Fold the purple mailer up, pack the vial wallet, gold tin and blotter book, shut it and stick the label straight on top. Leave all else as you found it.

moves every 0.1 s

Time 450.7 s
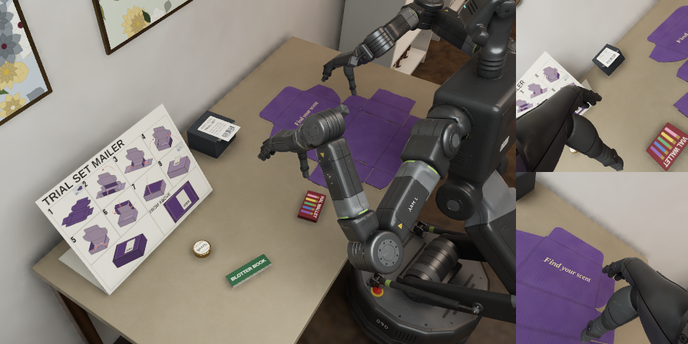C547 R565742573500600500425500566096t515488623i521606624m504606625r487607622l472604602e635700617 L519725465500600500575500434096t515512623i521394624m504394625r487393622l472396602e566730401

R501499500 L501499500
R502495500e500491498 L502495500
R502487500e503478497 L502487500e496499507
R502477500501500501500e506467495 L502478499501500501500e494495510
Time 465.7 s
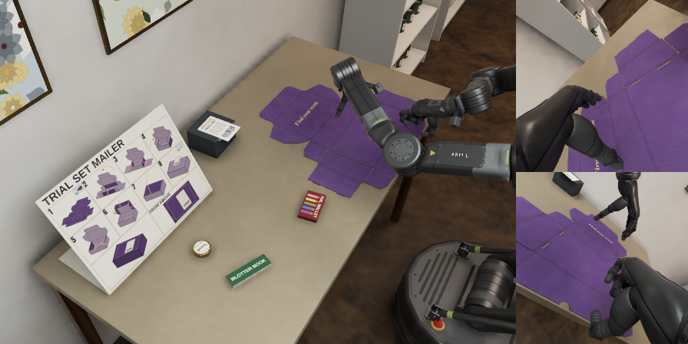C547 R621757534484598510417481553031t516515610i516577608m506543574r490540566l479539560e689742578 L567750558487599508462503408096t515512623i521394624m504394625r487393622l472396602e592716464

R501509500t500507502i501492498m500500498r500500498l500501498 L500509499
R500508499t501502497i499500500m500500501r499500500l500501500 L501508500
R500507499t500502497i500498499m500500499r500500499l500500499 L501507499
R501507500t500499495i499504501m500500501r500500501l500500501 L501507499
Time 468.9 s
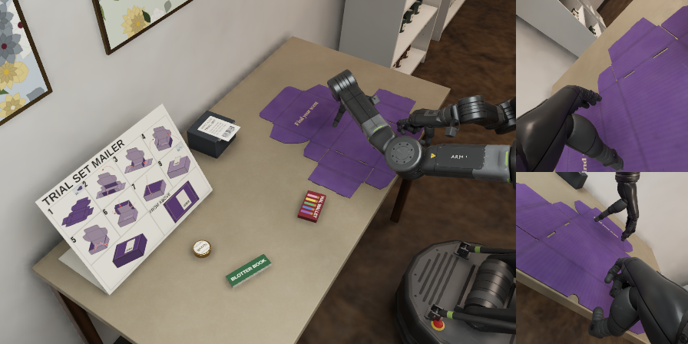C547 R621768533486599509417483553028t516517607i516577608m506543574r490540566l479539560e704762557 L566762559487599508462503408096t515512623i521394624m504394625r487393622l472396602e595720465

R500516500 L500531508
R500512500499499498500 L500525503500501501500
R501507499 L500518500
R501501499500500500500 L501512499
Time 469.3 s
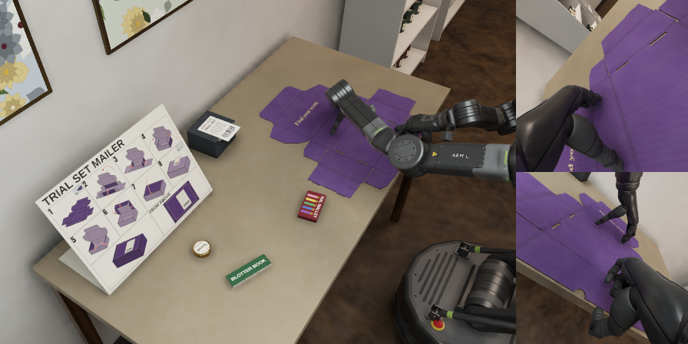C547 R621772533488599508416486553028t516517607i516577608m506543574r490540566l479539560e706763557 L566771561486599509461503408096t515514622i521394624m504394625r487393622l472396602e598722469

L500511498
hold
Lt501497501
Lm501498501
Lt501496502
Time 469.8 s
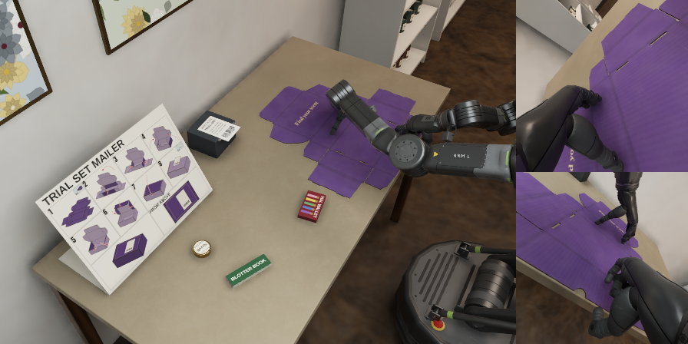C547 R621772533488599508416486553028t516517607i516577608m506543574r490540566l479539560e706763557 L566771562486599509461503408096t515515622i521395624m504395625r487393622l472396602e599722470

Lt501495502
R498500501
R498500502 Lt501495502m500497500
hold
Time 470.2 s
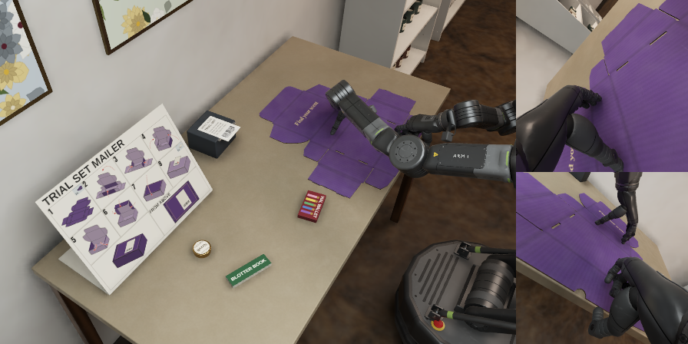C547 R621772533488599508416486553028t516517607i516577608m506543574r490540566l479539560e706763557 L566771562486599510461503408096t515514622i521394624m504395625r487393622l472396602e599723470

Li500499500
Lt501494502
Lm500497500
R498502501 Lt502494502
R497505502 L500511498
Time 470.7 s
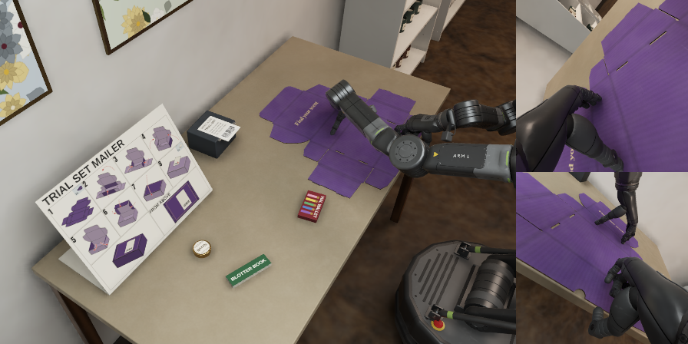C547 R621772533488599508416486553028t516517607i516577608m506543574r490540566l479539560e706763557 L566771561486599509461503408096t515514623i521394624m504394625r487393622l472396602e599723470

R496506503 L500512498t502493502
R496504503 Lm500497500
R496502503
R495501504
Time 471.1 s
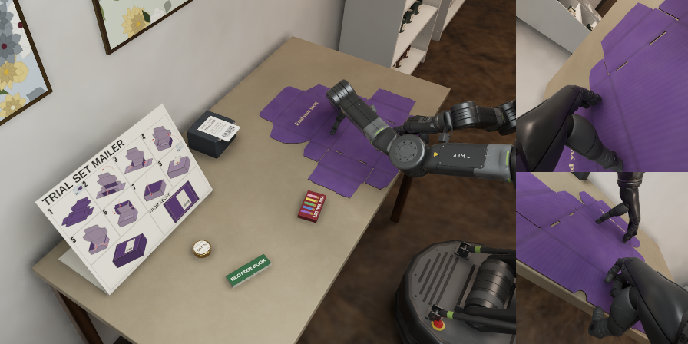C547 R619774534488599508416486553028t516517607i516577608m506543574r490540566l479539560e706763557 L566771561485599509461503408096t515514622i521394624m504394625r487393622l472396602e599722470

R495501503 Lt502492503
R496501502
R496500503 Lt502492503m500497501
R496497503
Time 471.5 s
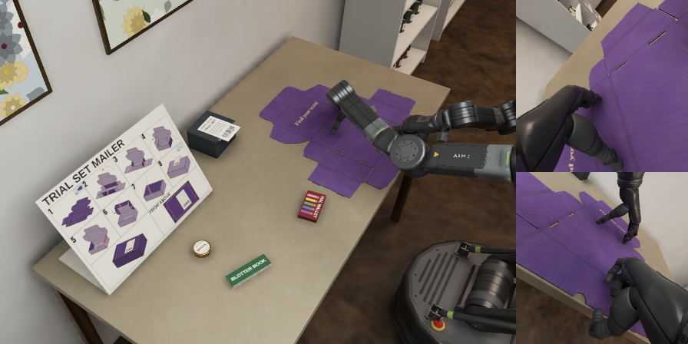C547 R618774535488599508416486553029t515516607i516577608m506543574r490540566l479539560e705763557 L566771561485599509461503408096t514513623i521394624m504394625r487393622l472396602e599723470

R497495503 Lt503492503
R497492502 Lm501497500
R497488502t500503498
R496484503501500501500
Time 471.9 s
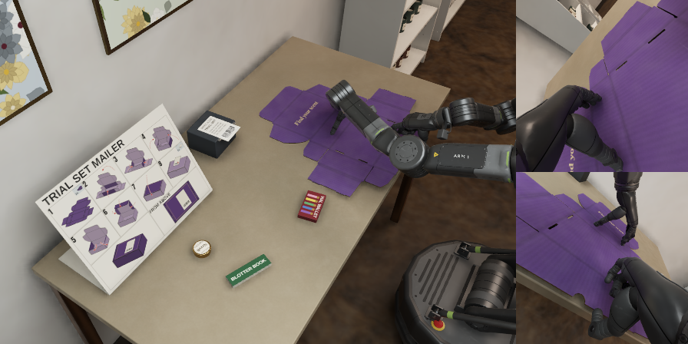C547 R618771535488599508416486553030t516515608i516577608m506543574r490540566l479539560e704762557 L566771561485598509461503408096t514512623i521395624m504393626r487393622l472396602e599723470

R496481503502500503500
R495478504502501504500 Lt504492502
R493475504503501505500t500504498 Li501498499
R492473505504500506500
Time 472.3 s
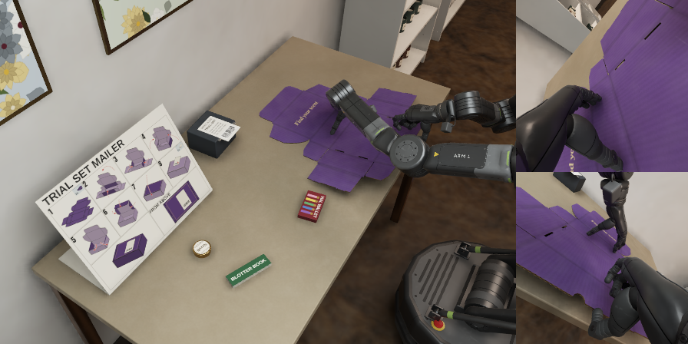C547 R617762536483598511417480552030t516516607i516577608m506543574r490540566l479539560e700761557 L566771561485598509461503408096t514513623i521395624m504393626r487393622l472396602e599722470

R490472507504500506500t500504497e485492507 Lm501498499
R488471508504500506500e483491508
R486470510504501506500e483490506 Lt505492503
R484471511504501506500t501503498e483489505
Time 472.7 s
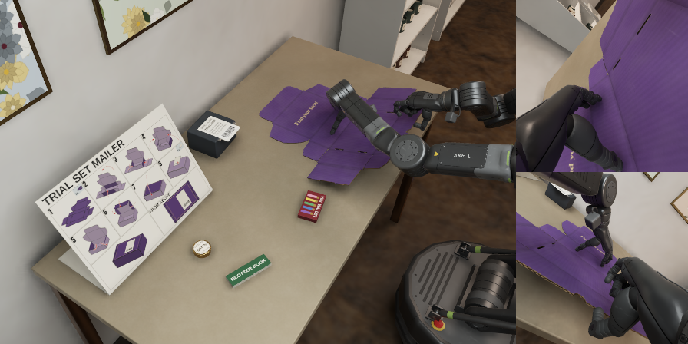C547 R615751537476596515419471551028t516517606i516577608m506543574r490540566l479539560e694757560 L566771561485598509461502408096t514513622i521395624m504392625r487393622l472396602e599722470

R482472512503500505500 Lt506491503
R480475513 Lm502500501
R478477514 Li501497499
R477479515 Lm502501501
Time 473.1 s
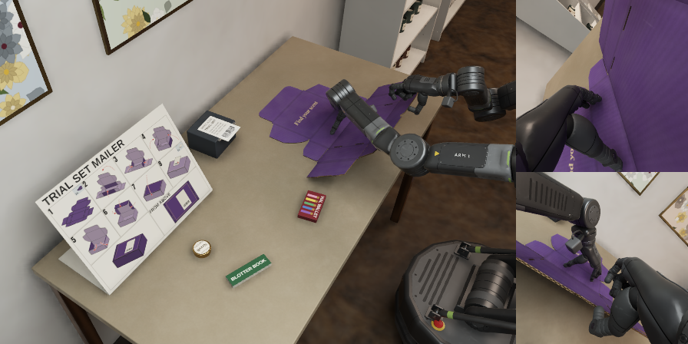C547 R608738541471594518420465550026t516519606i516577608m506543574r490540566l479539560e685752561 L566771561485598509461502408096t514512623i521395624m504392625r487393622l472396602e599722470

R480484513t501500499 Lt507492503
R485491510t501499500 Li501497499m501502501
R496504503500501500500t502498500
R510519494t502498500 Lt507492503
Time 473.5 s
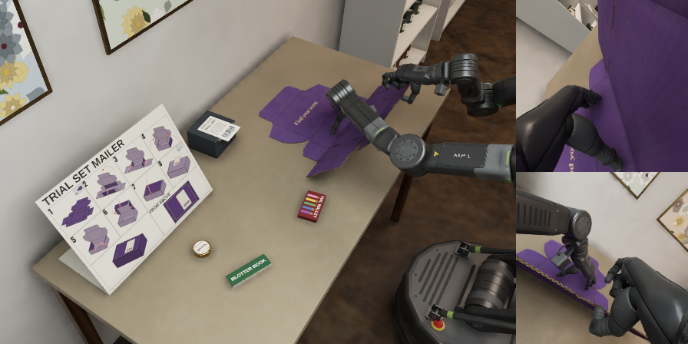C547 R603732545471594518421466550026t515519606i516577608m506543574r490540566l479539560e680748562 L566771561485598509461502408096t514512623i522392623m504392625r487393622l472396602e599722470

R517530489t502498500 Li500500499m501503501
R517533489t502498500e527517499 Li499502501
R515533490499500499500t502498500 Lt508492503
R514533491498500497500
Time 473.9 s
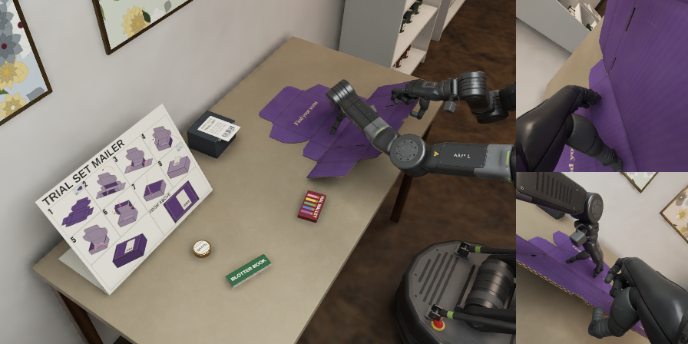C547 R611743540471594518420466550028t516517607i516577608m506543574r490540566l479539560e690755561 L566771561485598509461502408096t514513623i521393624m504392625r487393622l472396602e599722470

R516537489 Lm502504501
R521542486501500501500
R520544486502500503500t499500500e542514498 Li500501501
R513542491502500503500e535508501
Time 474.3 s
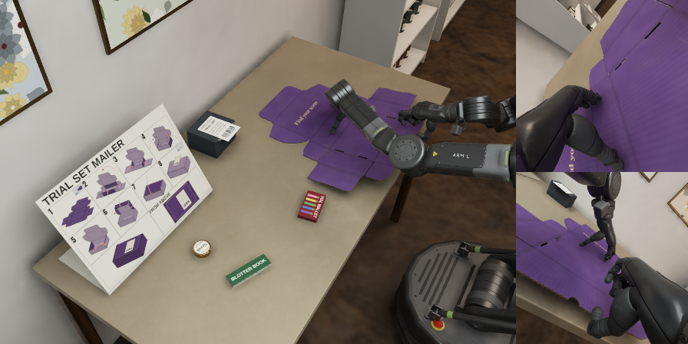C547 R619761534471594518421466550028t517517607i516577608m506543574r490540566l479539560e705762559 L566771562485598509461503408096t516513623i521394624m505393625r487393622l472396602e599722470

R506532497501500502500 Lt506490503m500504501
R502516499
hold
Lm500504501
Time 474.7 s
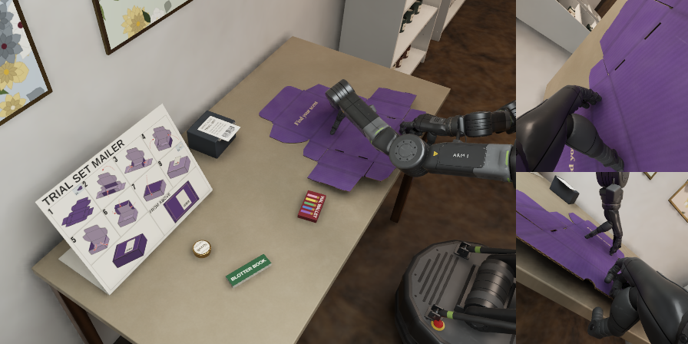C547 R621769533469593519421464550028t516517607i516577608m506543574r490540566l479539560e712763559 L566771562485598509461503408096t515513623i521394624m505393625r487393622l472396602e599722470

Lt506489503
R495501504501500501500 L501509497m500505501
R487504508502500503500 L501503497
R483504511502500504500 L501495496
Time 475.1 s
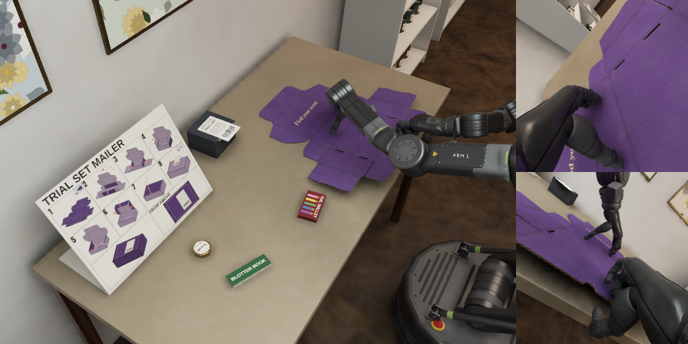C547 R617770535467592521422461549028t516517607i516577608m506543574r490540566l479539560e711763560 L566771561486599508461502408096t516510624i521395624m504395625r487393622l472396602e598722470

R485500509502500503500 L502485496
R491497506502500503500 L504478492i500499500m500499500
L507475481t497505499m500497499e487501474
L510481470t495509498m500497499e486506463
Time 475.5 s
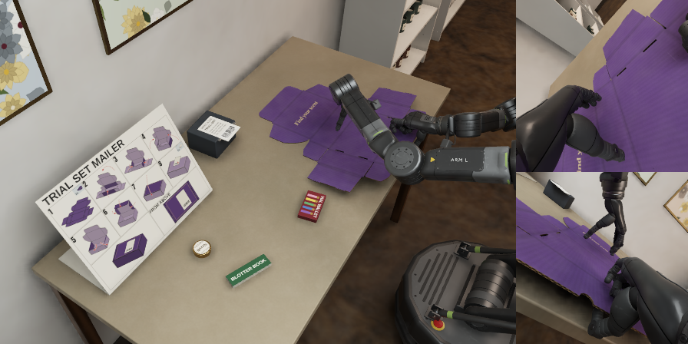C547 R614770538464590523424457548028t516517607i516577608m506543574r490540566l479539560e710762561 L568762556486599508461502408096t519506625i521394624m504395625r487393622l472396602e595722463

L513490465t495508497
L513497464m500499500
L512503465t498502499
L510511472
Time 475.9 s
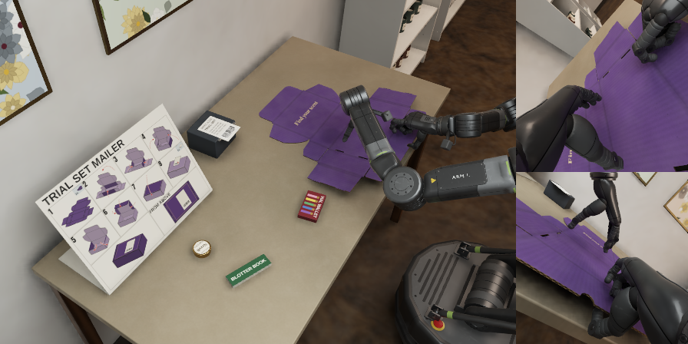C547 R614770538464590523424457548028t516517607i516577608m506543574r490540566l479539560e710762561 L573762541486599509461503408096t515512623i521394624m504394625r487393622l472396602e592727446

L506521483
L503525492
L502522497
L501515498
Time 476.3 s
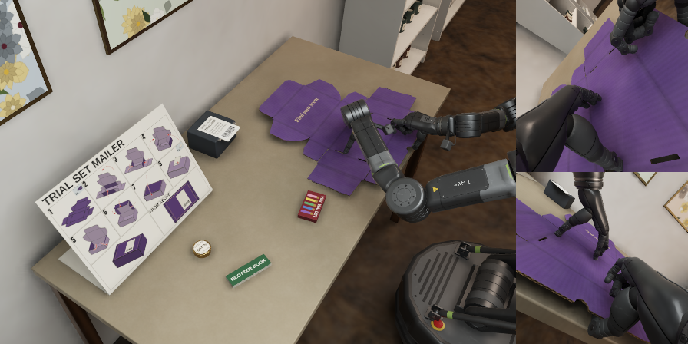C547 R614770538464590523424457548029t517516607i516577608m506543574r490540566l479539560e710762561 L575770538486599509461503408096t515514622i521394624m504394625r487393622l472396602e594732440

L501514497
Rt499501499 L500514497t501498501
Lt502498501
L499513497t503497501m500499500
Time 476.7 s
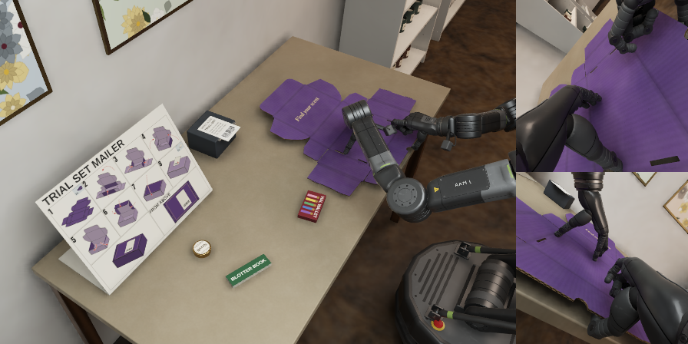C547 R614770538463590523424457548029t517516608i516577608m506543574r490540566l479539560e710762561 L575771538485599508461502408096t513514622i521394624m504394625r487393622l472396602e594732441

Rt498502498
hold
Rt498502498 Lt504496501m500499501
Rt498502498
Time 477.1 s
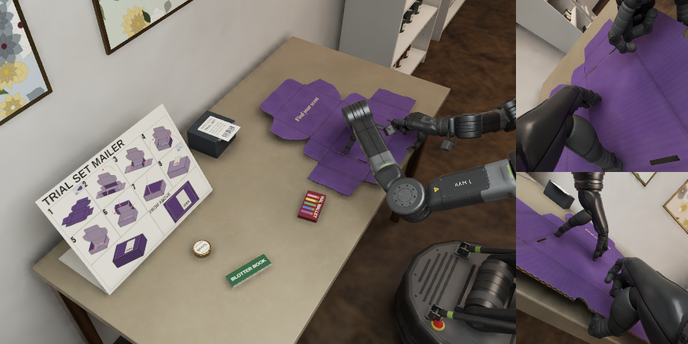C547 R614770538463590523424457548028t516517607i516577608m506543574r490540566l479539560e710762561 L575771538485599508461502408096t514513622i521394624m504393625r487393622l472396602e594732441

R500497500500500500500
R500491499503501505500 Lt504496501
R499484499506501509500e501500502 Lt505495501i501501500
R494480502505500507500t499501498e494497504
